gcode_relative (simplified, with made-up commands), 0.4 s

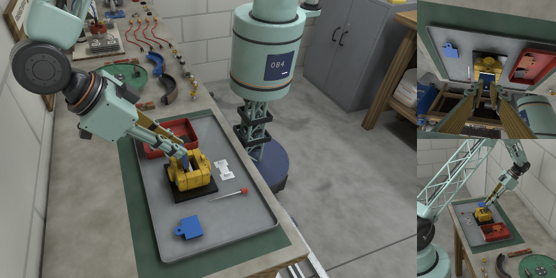R 524 -540 146, 0 64 -77, -100 0 0, 21. Base. Camera 1028 -633 637, -69 25 -68, 34 94 1

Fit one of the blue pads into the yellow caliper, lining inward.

G91 G1 X0.5 Y2.3 Z-9.6 A0.0 B0.0 C0.0 S0.0
